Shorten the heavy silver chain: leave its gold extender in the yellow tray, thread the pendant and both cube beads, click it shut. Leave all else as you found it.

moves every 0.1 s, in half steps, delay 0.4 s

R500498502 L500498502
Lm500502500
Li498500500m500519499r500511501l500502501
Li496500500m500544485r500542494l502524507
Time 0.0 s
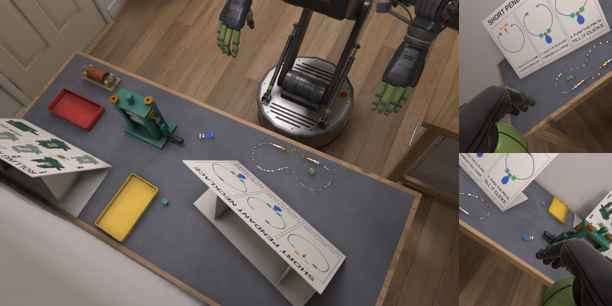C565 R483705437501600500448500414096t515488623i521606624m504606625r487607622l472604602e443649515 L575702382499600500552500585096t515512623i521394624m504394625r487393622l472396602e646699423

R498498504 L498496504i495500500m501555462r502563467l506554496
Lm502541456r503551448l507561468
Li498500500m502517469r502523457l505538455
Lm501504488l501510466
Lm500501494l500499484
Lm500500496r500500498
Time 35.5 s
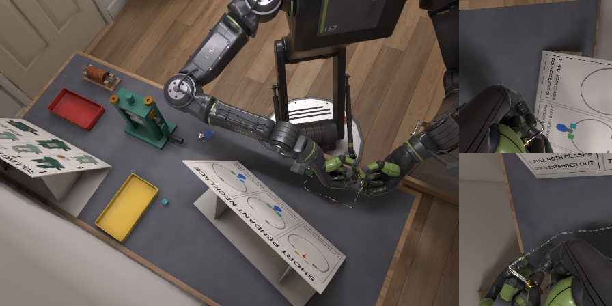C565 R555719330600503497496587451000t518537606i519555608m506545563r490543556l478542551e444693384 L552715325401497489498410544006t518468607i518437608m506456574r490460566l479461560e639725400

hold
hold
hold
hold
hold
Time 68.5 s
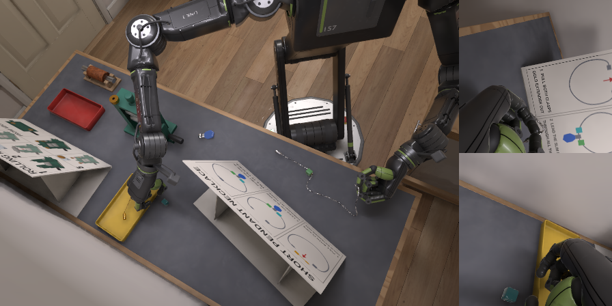C565 R414746328511599502430509430014t518526606i517567608m506543574r490540566l479539560e422672418 L552724324400499496497440580000t517461606i519449608m507455563r490458556l478458551e640731409

hold
hold
hold
hold
R500514496500498504500
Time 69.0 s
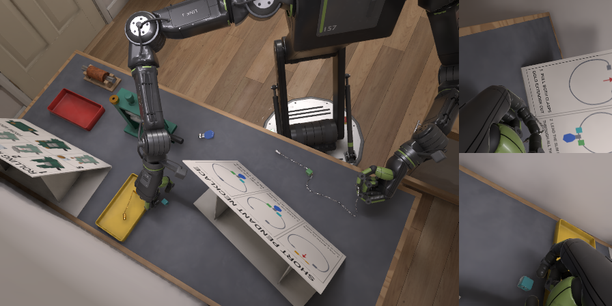C565 R417747329513599503434511426014t518526606i517567608m506543574r490540566l479539560e422672419 L552724324400499496497440580000t517461606i519449608m507455563r490458556l478458551e640731408

R498530490500496506500
R500536492
R502530498500500502500
R502518502500500502500
hold
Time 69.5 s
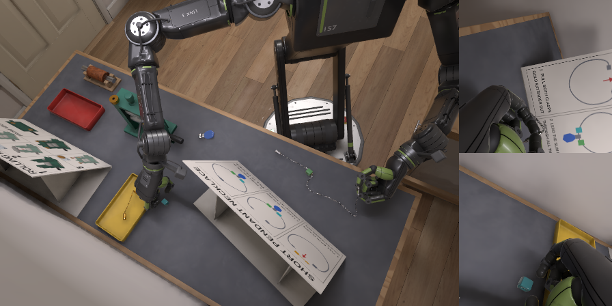C565 R417749328511599503434510425014t518526606i517567608m506543574r490540566l479539560e423674417 L552724324400499496497440580000t517461606i519449608m507455563r490458556l478458551e640731409

hold
hold
hold
Rt500505500i501495500
hold
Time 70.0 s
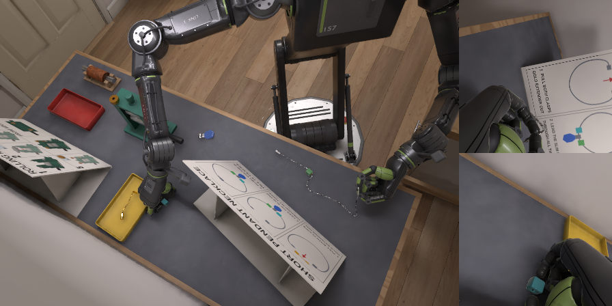C565 R417755327509599503435509425014t518526606i517567608m506543574r490540566l479539560e423676415 L552724324400499496497440580000t517461606i519449608m507455563r490458556l478458551e640731409

Ri500495500
Rt500502500i500495500
Ri500495500
Rt500502500i501495500
Rt500503500i500499500
